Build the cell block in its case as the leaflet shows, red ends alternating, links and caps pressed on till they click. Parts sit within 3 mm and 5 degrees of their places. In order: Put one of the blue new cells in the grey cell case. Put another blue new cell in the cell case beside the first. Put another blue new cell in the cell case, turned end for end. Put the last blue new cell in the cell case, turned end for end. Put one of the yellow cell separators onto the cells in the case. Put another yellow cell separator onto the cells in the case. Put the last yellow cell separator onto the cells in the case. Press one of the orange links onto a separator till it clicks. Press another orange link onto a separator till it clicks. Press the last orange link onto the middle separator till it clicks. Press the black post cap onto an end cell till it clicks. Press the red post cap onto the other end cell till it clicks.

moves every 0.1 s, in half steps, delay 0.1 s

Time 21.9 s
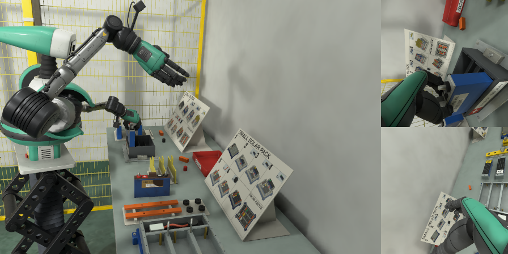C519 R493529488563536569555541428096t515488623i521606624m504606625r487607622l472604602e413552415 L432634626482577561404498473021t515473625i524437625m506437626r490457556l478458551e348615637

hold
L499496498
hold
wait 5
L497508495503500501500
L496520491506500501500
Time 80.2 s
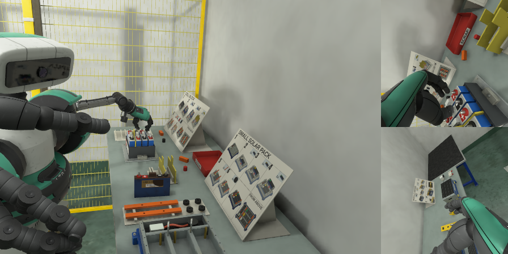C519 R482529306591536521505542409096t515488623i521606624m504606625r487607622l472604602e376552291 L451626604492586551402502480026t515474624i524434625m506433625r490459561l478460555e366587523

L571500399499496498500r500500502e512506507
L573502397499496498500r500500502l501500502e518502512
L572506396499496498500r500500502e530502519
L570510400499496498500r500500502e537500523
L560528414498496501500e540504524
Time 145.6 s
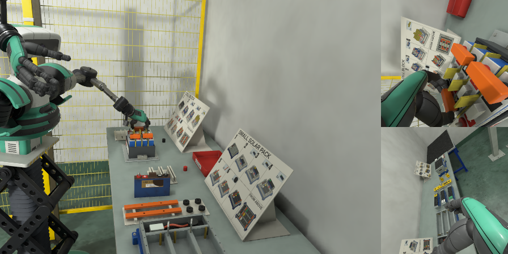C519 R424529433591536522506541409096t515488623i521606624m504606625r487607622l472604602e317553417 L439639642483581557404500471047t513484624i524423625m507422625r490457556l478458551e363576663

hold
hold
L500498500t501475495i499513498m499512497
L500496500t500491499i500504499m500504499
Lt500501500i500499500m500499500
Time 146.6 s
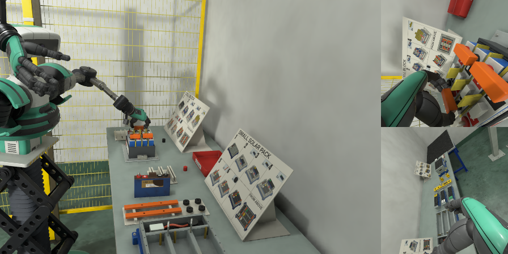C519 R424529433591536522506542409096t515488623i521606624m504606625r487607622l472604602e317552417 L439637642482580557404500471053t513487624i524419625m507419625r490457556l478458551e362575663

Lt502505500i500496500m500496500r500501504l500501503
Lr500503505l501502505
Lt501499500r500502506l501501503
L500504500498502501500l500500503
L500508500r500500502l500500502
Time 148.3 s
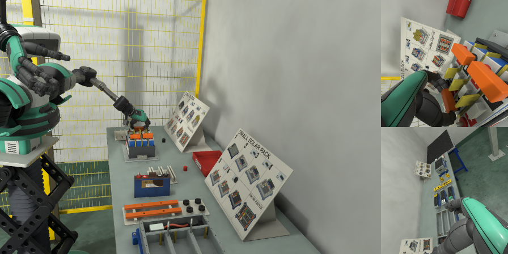C519 R424529433591536522506542409096t515488623i521606624m504606625r487607622l472604602e317552417 L439638642483581556404499472050t515487624i524421625m507421625r490460566l479461560e362576663

Lt502477496i499510498m500510497r500500497l501500497
Lt502470493i499515497m500513496
Lt502472494i499514498r500500497l501499497
L500500500t502467492i498518497m499516496r500500497l501499497
L500504500t503465490i498519496m499518495r500500497
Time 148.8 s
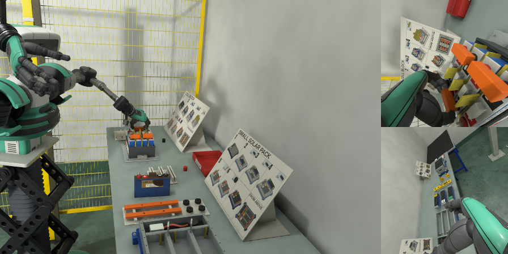C519 R424529433591536522506542409096t515488623i521606624m504606625r487607622l472604602e317552417 L439638642483581556404499472047t515484624i524422625m506422625r490460562l479460556e362576663

L500510500t503464489i498519496r500500497l500500498
L499514498t503463489r500500497l500500498
L498518501l500500498
L498524501t506464489r500499498l500499498
L498528501499500503500
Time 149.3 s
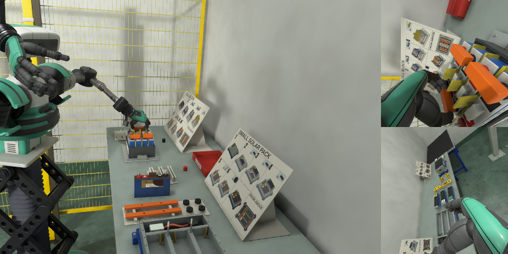C519 R423529433591536522506542409096t515488623i521606624m504606625r487607622l472604602e317552417 L439639641483581557404500472047t511484624i523423625m505422625r490460558l479460552e363576663

L498526504
L498526504t508463490r499499499l500499499
L498526504
L498522504
L496510505r500499499
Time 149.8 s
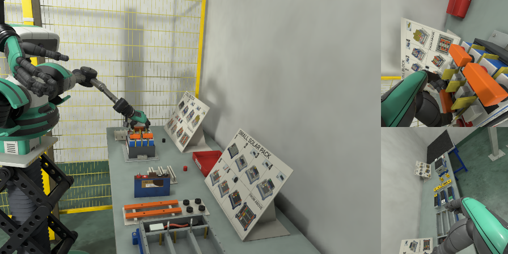C519 R423529432591536522506542409096t515488623i521606624m504606625r487607622l472604602e317552417 L439640641484580557404501471047t509485623i522424625m505422624r490458557l478458551e364576663

L496498505
L498492504
L498488501
L498488501
Lt503463489r500499500
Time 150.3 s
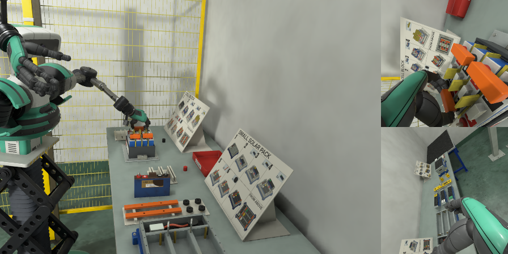C519 R424529433591536522506541409096t515488623i521606624m504606625r487607622l472604602e317553417 L439638642482581556404499472047t513485624i523423625m506423625r490458556l478458551e362576663

hold
L500500500
Lt502474494i499513498m500512497
L500504500t501492499i500504499m500504499
L500506500t500501500i500499500m500499500
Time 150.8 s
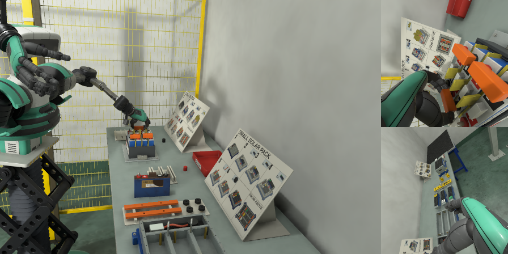C519 R424529433591536522506542409096t515488623i521606624m504606625r487607622l472604602e317552417 L439638642482581556404499472047t512485624i523423625m506422625r490457556l478458551e362576663

Lt500501500i500499500m500499500
Lt500501500i500498500m500498500
L500498500t500502500i500498500m500498500
L497494499t501507500i500494500m500494500r500501502l500501501
L497486499i500494500m500494500r500502503l500501504
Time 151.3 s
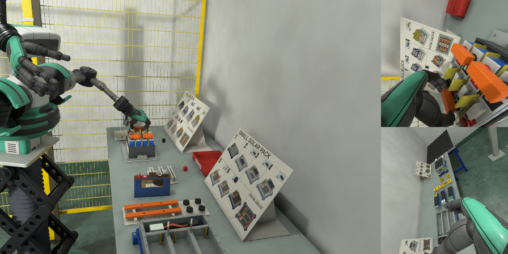C519 R424529433591536522506542409096t515488623i521606624m504606625r487607622l472604602e317552417 L439638642482581556404499472054t513488624i524419625m506419625r490457556l478458551e362576663

L500478500t502503500i500497500m500496500r500503504l500502506
L502472499m500499500r500501506l501501505
L500472500l500500502
L498478501r500500504l500500502
L501482502t500499500l500500502
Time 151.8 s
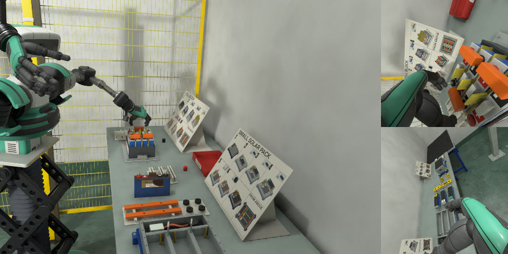C519 R424529433591536522506542409096t515488623i521606624m504606625r487607622l472604602e317552417 L439632642482581556404499472063t515493624i524415625m506414625r490459563l478460557e361575663

Lr500500502
L500496500
hold
Ll501501501
L500496500499498498500t500495500i500504500m500503500
L500484500493492497500t500490500i500510500m500509500
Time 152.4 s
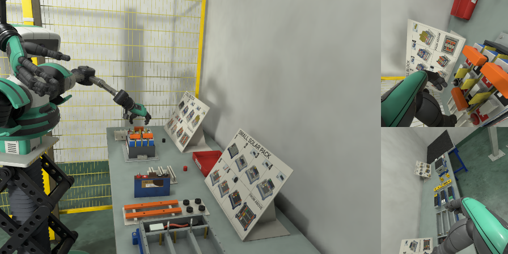C519 R424529433591536522506542409096t515488623i521606624m504606625r487607622l472604602e317552417 L439631642482581556404499471062t515492624i524415625m506414625r490460566l479461559e361575663

L501474502487482495500t500487500i500512500m500512500
L502478506477468491500t500489500i500511500m500512500
L500490507468456485500t500497500i500505500m500505500
L500496507465450480500t500498500i500503500m500504500
L498498508467450476500t500501500i500499500m500499500
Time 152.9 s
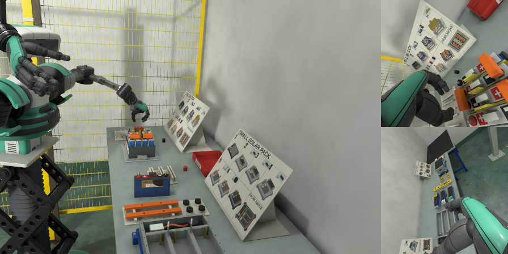C519 R424529433591536522506542409096t515488623i521606624m504606625r487607622l472604602e317552417 L439627642478591534415500447035t515479624i524429625m506428625r490460566l479461560e360574664

L496496508470450474500t501494499i500503499m500504499r500500499l500500499
L494498506474450472500t500499500i500501500m500501500r500501500l500499500
L496498505474450469500t500495500i500502500m500502500r500500499
L495500503478452467500t501488497i499506499m500506498r500500498l500500498
L493502504482452466500t500498500i500501500m500501500r500499500l500501500
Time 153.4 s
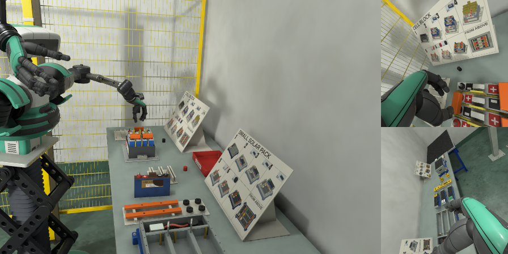C519 R424529433591536522506542409096t515488623i521606624m504606625r487607622l472604602e317552417 L439627642496600502447500415028t515474624i524432625m506431625r490460565l479460559e355573664

L492502503485450464500t500505501i500497501m500498501r500500501
L493502500487450463500l500500501
L496504501490450461500
L501506502495450460500
L506508501499450462500
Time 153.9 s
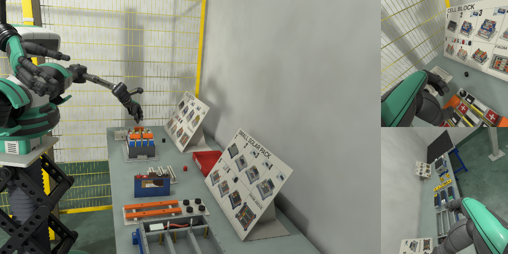C519 R423529433591536522506542409096t515488623i521606624m504606625r487607622l472604602e317552417 L439628643531595497490500400031t515476624i523430626m506430625r490460566l478461559e350573665

L501508497501452463500
L492508496504456466500
L488512496505468475500
L489518495504482485500
L493512497503492493500
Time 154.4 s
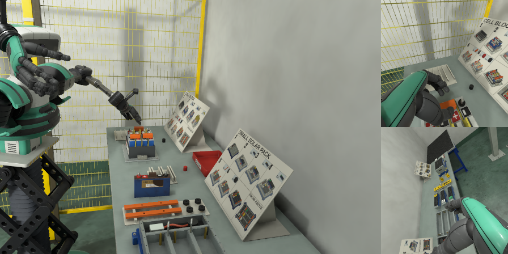C519 R424529433591536522506542409096t515488623i521606624m504606625r487607622l472604602e317552417 L438630643555582515526500404031t515476624i523430626m506430625r490460566l478461559e356574664

L497504499
hold
hold
L500512500t500496500i500504500m500503500
L502524499t500495500i500506500m500505500
L502530499498500501500t500495500i500506500m500505500
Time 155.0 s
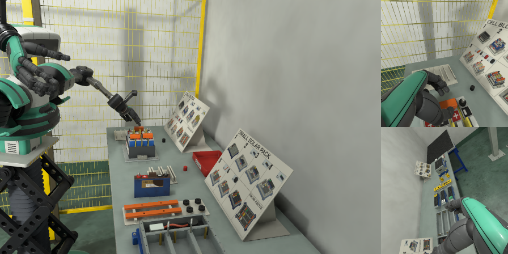C519 R424529433591536522506542409096t515488623i521606624m504606625r487607622l472604602e317552417 L438632643556581517529501404030t515476624i523431626m506431625r490460566l478461559e357575664

L500528500t500496500i500506500m500505500
L500520500t500496500m500505500
L500514500t500496500m500501500
Lt500497499i500504499m500502499
Lt501488496i499509497m500506497r500500498l501500498
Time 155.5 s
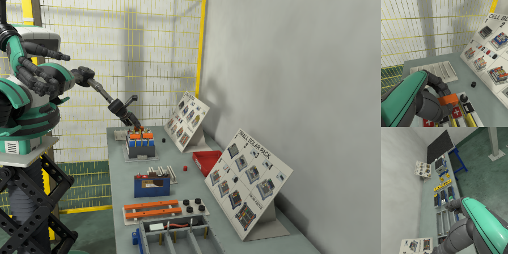C519 R423529433591536522506541409096t515488623i521606624m504606625r487607622l472604602e317552417 L438638643556581517529500404018t516470625i524437626m506437626r490460566l478461559e359576664

Lt501482494i498512496m500510496r500500497
Lt501482494r500500497l501499497
Lm499509496r500500497
Lr500500497l501500498
Lr500500497l500500498
